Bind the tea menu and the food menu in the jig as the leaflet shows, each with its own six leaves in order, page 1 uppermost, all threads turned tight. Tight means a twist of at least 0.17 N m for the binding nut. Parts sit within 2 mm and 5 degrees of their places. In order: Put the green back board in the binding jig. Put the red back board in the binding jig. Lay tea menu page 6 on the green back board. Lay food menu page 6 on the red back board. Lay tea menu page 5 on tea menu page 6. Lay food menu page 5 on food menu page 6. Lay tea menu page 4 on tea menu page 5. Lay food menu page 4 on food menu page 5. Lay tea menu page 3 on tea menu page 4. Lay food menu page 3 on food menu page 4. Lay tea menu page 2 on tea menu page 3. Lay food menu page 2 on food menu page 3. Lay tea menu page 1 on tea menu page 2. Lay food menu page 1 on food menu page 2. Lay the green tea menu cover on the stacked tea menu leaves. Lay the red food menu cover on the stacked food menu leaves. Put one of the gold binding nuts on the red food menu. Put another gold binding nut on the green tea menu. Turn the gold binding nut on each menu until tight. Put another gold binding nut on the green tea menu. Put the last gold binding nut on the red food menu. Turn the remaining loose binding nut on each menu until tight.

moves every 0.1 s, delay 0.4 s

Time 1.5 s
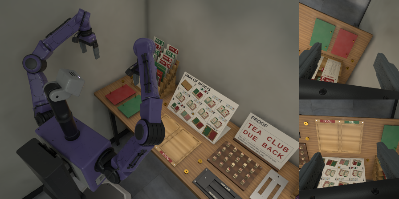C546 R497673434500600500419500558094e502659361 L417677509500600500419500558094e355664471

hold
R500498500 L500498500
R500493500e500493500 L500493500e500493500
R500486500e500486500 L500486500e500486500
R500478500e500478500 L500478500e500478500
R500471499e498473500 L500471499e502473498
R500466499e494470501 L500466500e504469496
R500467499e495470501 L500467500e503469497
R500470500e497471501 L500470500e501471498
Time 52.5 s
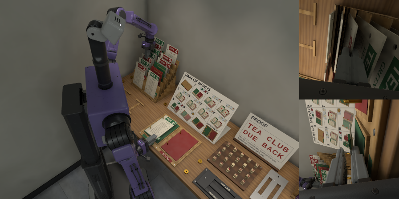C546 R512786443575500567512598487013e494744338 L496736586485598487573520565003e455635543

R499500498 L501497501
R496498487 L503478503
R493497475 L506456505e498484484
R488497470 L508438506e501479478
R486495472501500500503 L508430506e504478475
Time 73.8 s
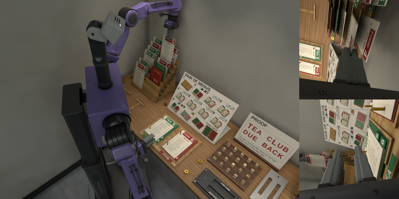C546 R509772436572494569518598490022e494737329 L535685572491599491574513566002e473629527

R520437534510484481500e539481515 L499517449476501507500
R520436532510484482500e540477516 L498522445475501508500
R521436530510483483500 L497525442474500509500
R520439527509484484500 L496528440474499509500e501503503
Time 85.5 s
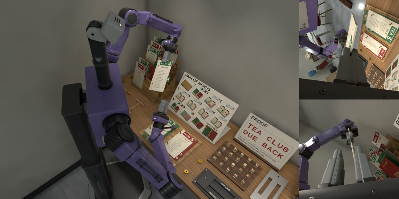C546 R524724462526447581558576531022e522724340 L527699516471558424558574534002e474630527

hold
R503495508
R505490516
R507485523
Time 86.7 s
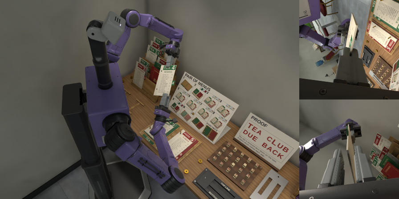C546 R527719471525447581558575531022e525725346 L530700510475552419558576530002e476631528

hold
hold
L500499499500500500511
hold
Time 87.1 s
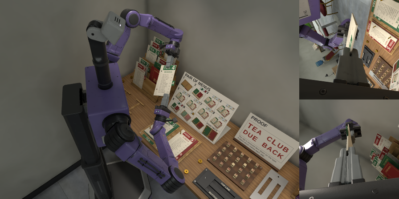C546 R527718471525448581558576531002e525725346 L530700510475552419558576530002e476631528

hold
hold
hold
hold
R499502498500500501500 L499499502
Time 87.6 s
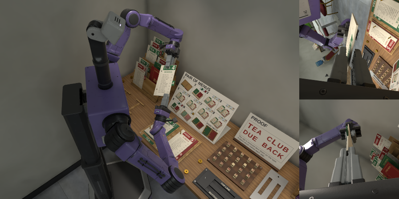C546 R527718471525448581558576531002e525725346 L530700510475552419558576530013e476631528

R495515486499502504500 L499493515503502502500
R489530473497505507500 L497486530507504503500
R485544465494508512500 L491483539513507505500
R483550464492511515500 L484485540518509506500e499495493
R483553467491512517500 L481489538521510506500e500491486
R483554469490513518500 L482494537523509504500
R484554471490513518500 L488499537524508501500
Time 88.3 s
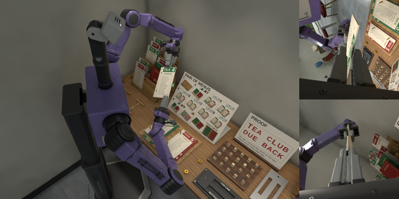C546 R526722468529450581556578529002e523726343 L530699514472554420557576531013e475631529

R484554473489514518500 L495505537525506497500
R483555475489515517500 L503510534525503493500
R483555477489515517500 L509514531524501490500
R484555478490515516500 L514517528524498488500
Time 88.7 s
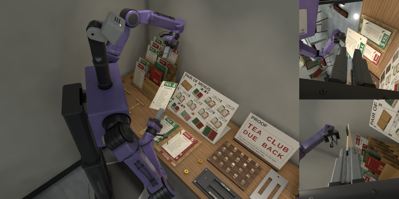C546 R520739456547464581544589514002e513730335 L525694526462567436557571541013e475630526

R486554481491514515500 L517518526523497487500
R490552487494510511500 L519519525523495486500
R494549493 L520517524521495486500
R498534497 L515512518515496489500
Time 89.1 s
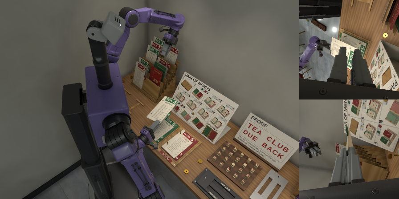C546 R515757448564484575526596497002e503735332 L525697537464583458562555556013e475626521

R500519499
hold
hold
hold
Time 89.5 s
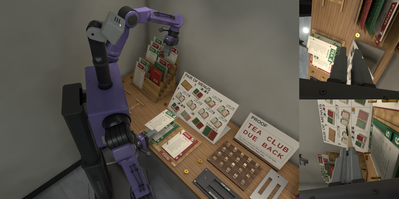C546 R511774443574499567512599488002e495741333 L531703545479595478566530569013e474624516

hold
R500501500500500499500 L502496518505504499500
R500503501 L505492537508508497500
R499505501 L509489553511510495500
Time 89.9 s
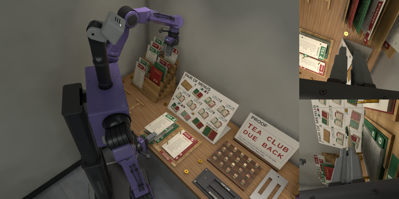C546 R511778443575500567511599487002e494742335 L533704548484598485566522572013e474623514

R499506501 L513489558511509493500
R499507501 L517489558510506489500e504510516
R500508500 L520492555508503486500
R500510500 L518503545506501487500
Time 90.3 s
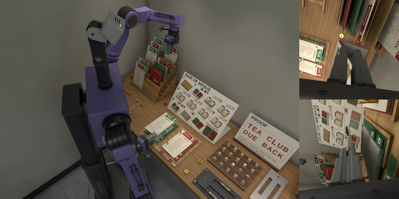C546 R511779443575500567512598487002e494742335 L534703554486599491569517570013e474623515

R500512500 L514516533504500489500
R500511500 L509518520
R500509500
L502505503
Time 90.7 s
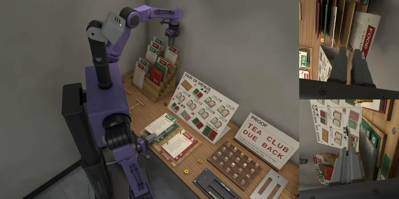C546 R511781443575499567512598487002e494743336 L539700572497600501575502566013e476627521

hold
hold
hold
hold
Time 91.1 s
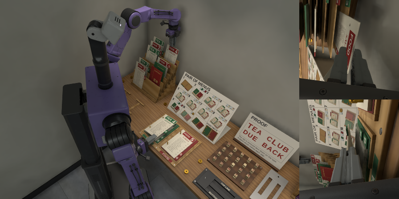C546 R511785443575500566512598487002e493744337 L542704579504600503575495566013e477630525

L501507501
L501513501
L502520502
L502521502
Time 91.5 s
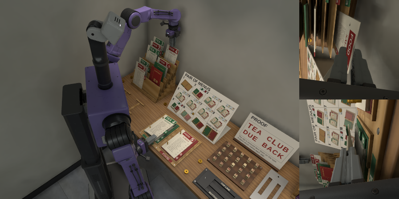C546 R511785443575500567512598487002e493744337 L542705579504600504575494566013e477630525

L502516502
R501500501500500500511 L501514501500500500487
L501514502
hold
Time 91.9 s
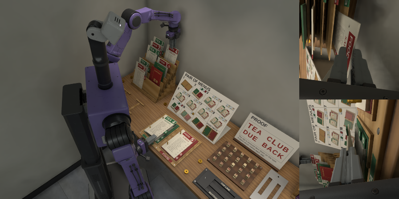C546 R511785443575500567512598487002e493744337 L543708579505600504575494566012e478631526

hold
hold
hold
R500500499 L498512499497500503500
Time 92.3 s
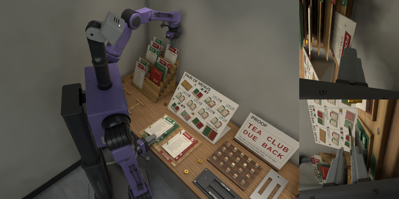C546 R511785443575499566512598487013e493744337 L544708580506600506575491566000e478631526

R498499488 L494493496495500505500
R494498476 L491470492493500508500
R489497471 L490447492493500508500
R485494474500500500503 L492428492495500506500
R488476485501499498500 L494423494499500502500
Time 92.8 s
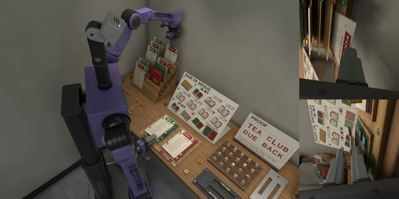C546 R511785442575499567512598487013e493744337 L543708580506600505575492566000e478631526

R497456500502498495506 L498425496501500498500
R508442518505494491500 L500438493500500497500
R516438532508490486500 L500455485497501499500
R519438539510488483500 L498476471490502504500
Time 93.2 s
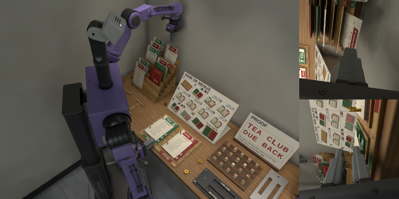C546 R508784434575500567512598487016e492740331 L541692577498600499575502566000e477630526

R520438540511486481500 L497494460484503508500
R520438537511486481500e538488516 L497507452480503511500
R521439535510485481500e539484515 L497514449478503512500
R521439533510484481500 L496518447477502512500
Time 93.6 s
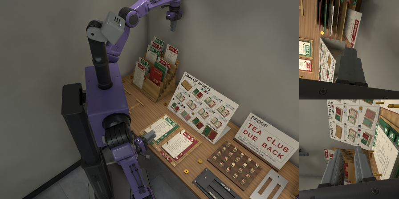C546 R510766440569489571523597493022e496737328 L540673574500600498575501566000e474628525

R521439530510484482500 L495520446476501512500
R520439528510484482500 L493523444475499512500
R519443524509485483500 L492525443475498512500
R513459517506489488500 L491528442475497511500e499502503
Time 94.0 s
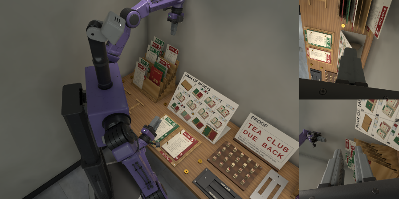C546 R517746452553467578542590509022e507734333 L539674559489597478576523561000e476629525

R507477509 L490530441475496509500e497500502
R502492503 L488532440475495508500
R500498500500499499500 L486533439475494507500
L485535439475493506500
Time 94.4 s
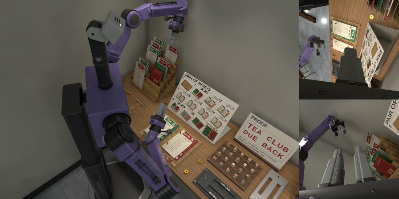C546 R523727461531450581556578527022e519727338 L537682542477586454571547552000e477630526

R500500500 L486534443476493506500
L490525459483495504500
L494514477490497502500
hold
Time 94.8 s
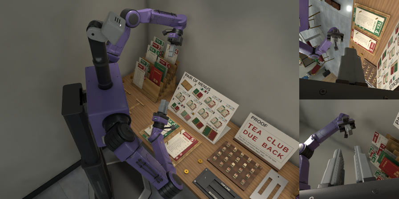C546 R524724462526448581558576530022e522724339 L533692523473568431563566540000e475630527

hold
hold
hold
L503497516508502500510e504497493
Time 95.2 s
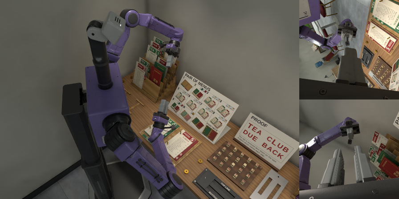C546 R525724462525448582558576530022e522724339 L530700510474553419558575531000e474631529

L505493532516504499513e505495489
L507490546523505498500e507494486
L507490551525506497500e507496487
L508490553526506496500e508497487
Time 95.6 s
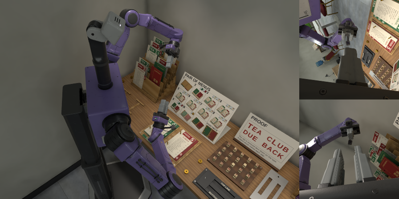C546 R524724462525448582558576530022e522724339 L530700510474552419558575530000e474632530

L508491555526506495500e508498489
L509493557525505493500e507498490
L509496558525505492500
L509498559525504490500
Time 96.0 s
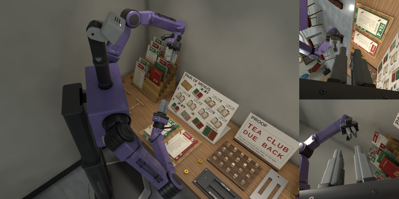C546 R524724462525448582558576530022e522724339 L532697524472570435562565544013e476630526

L510500560524503489500
L510501561524502487500
L510503562523501486500
L510505561523500485500
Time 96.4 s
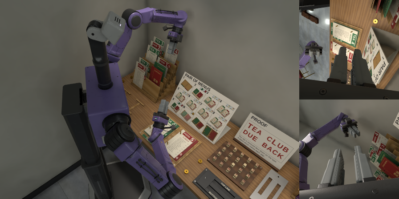C546 R524724462525448582558576530022e522724339 L535695542475587458569547555013e478630523

R500500500 L511509560522499484500
L510518552519498486500
L508527542515498489500
L505525526510499493500
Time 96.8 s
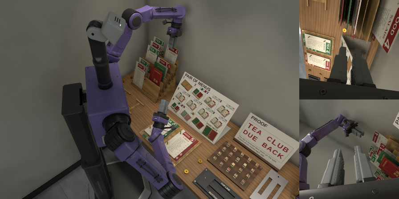C546 R524724462525448582558576530022e522724339 L539696561487597481575522563013e478629522

L503516514
hold
hold
hold
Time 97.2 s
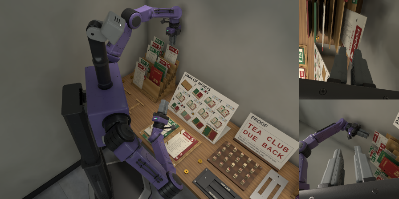C546 R524724462525448582558576530022e522724339 L542702577502600500575498566013e478630524

hold
L501507501
L502514501
L502521501
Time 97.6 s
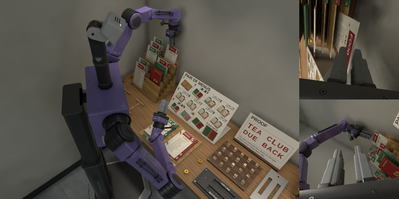C546 R524724462525448582558576530022e522724339 L542704579504600504575494566013e478630524

L502522501e507506501
L501516501e506504500
L501513501500500500487
hold
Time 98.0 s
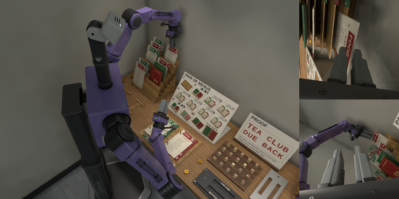C546 R524724462525448582558576530022e522724339 L543707579504600504575494566013e478630524

L500500500
hold
hold
hold
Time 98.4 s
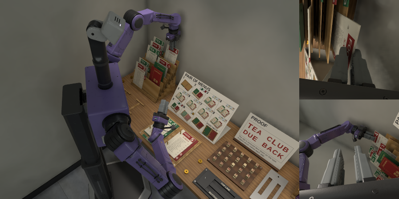C546 R525724462525448582558576530022e522724339 L543712580504600504575494566007e480632525

L501497501
L497477497498500502500
L493454494496500504500
L492435492495500505500
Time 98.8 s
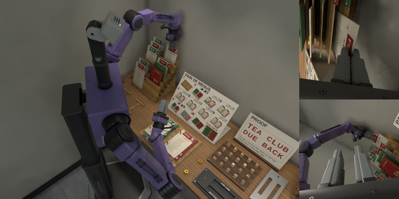C546 R524724462525448582558576530022e522724339 L543712579504600503575495566007e481632525

L492427493496500504500
L497425497499500501500
L500427499502500498500
L501438494502500497500
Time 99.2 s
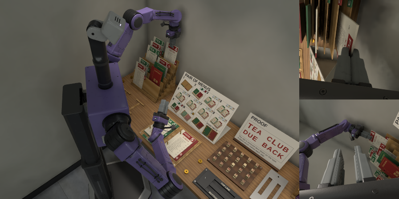C546 R524724462525448582558576530022e522724339 L542704578500600500575500566005e479631525

L499452484498501498500
L497474469491502503500
L497492458484503507500
L496507452480502511500
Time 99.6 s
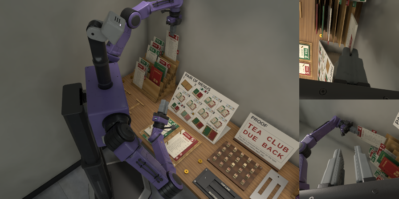C546 R525724462525448582558576530022e522724339 L541680577499600499575501566002e477629524

L497515449477502512500
L496519447476501513500
L494521445476500512500e505506502
L493522444476499512500e503504501
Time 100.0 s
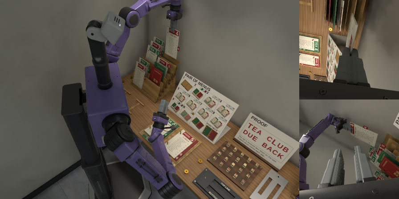C546 R524723462525448582558576530022e522724339 L540672567496599490576510564002e475627523

L492525443476498511500
L491528442475497510500
L490531442475496509500
L488533441475495508500
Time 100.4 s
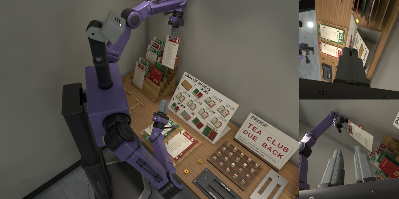C546 R524724462525448582558576530022e522724339 L538678551483592465573535558002e477629524

L487534441475495507500e496501505
L486536440475494507500e498502505
L486535442476494506500e501504505
L490526458482496504500
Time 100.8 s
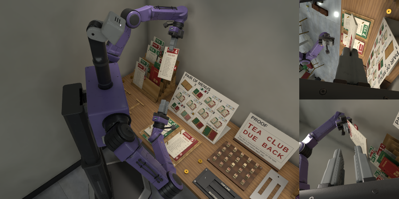C546 R525724462525448582558576530022e522724339 L535687532475577442567557548002e476630525

hold
L497505492
hold
L499500499
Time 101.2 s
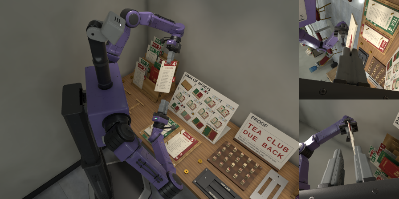C546 R524724462525448582558576530022e522724339 L531698513474557422559573534002e476630526

hold
R501497504
R503492512
R505487519
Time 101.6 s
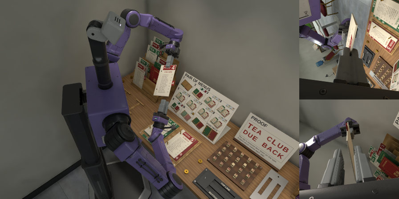C546 R524724462525448582558576530022e522724339 L530700510474552419558576530002e476631527

R507485524 L500500500
R506486521
hold
hold
R500499501
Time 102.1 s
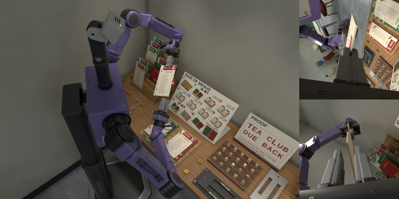C546 R525722465525448582558576530022e523724341 L530700510474552419558576530002e476631527

R500499500500500500478
hold
R500500500
hold
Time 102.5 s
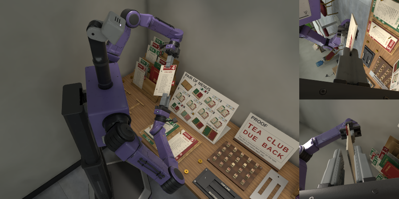C546 R527718470525448582558576530022e525725345 L530700510474552419558576530002e476631527

hold
hold
L500500500500500500511
hold
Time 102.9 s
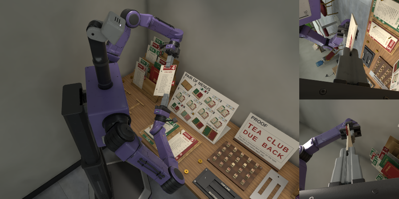C546 R527718471525448582558576530002e525725345 L530700510474552419558576530002e476631527

L500500500
hold
hold
hold
R500506491499501501500 L499495508502501501500
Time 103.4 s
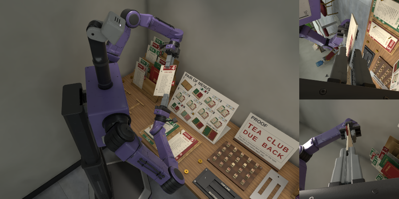C546 R527718470525448582558576530002e525725345 L530700510474552419558576530013e476631527

R499519475497502504500 L499486522505502502500
R501532459495503508500 L496480533510505503500
R505540450492504513500 L490479536515508505500
R508543447491505515500 L486482535520510506500
R511545447489506516500 L484486535523510505500e501490484
R512546447489508516500 L487491535524509503500
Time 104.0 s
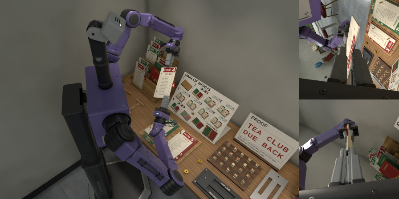C546 R527721466528451582556578528002e524725343 L530698514473554420557576532013e476631528

R513546448489510515500 L492498536525507499500
R513547448490512515500 L499506535525505495500
R513548448491514514500 L505514534524502492500
R514549448492516514500 L510519532524500489500
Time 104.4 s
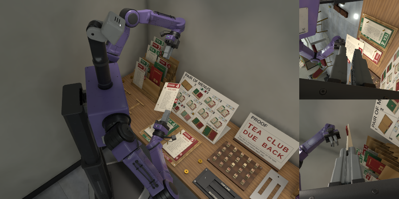C546 R529735450539465585544588516002e517721329 L526692525463568437557571541013e475630527

R514549448492517513500 L513522530523497487500
R514549450493518512500 L516524529523496486500
R513548452494518511500 L518525528522494485500
R510548462495515509500 L515521523518495487500
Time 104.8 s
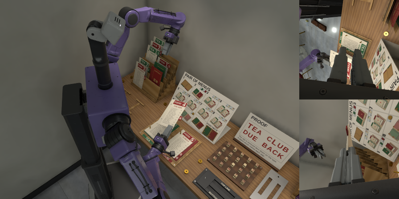C546 R533751433555482582530596501002e509715318 L526694536464584458563555556013e475626521

R507548476 L510514515
R503540490 L505507508506498496500
R501525497
L501501501
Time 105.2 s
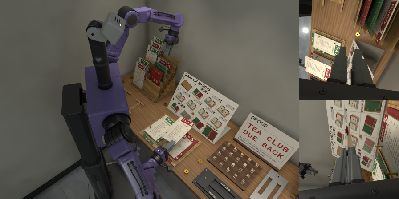C546 R537766417571496571515598489002e504714314 L531702545479595479566530569013e474624516

hold
hold
hold
R500501501 L493496520502504501500
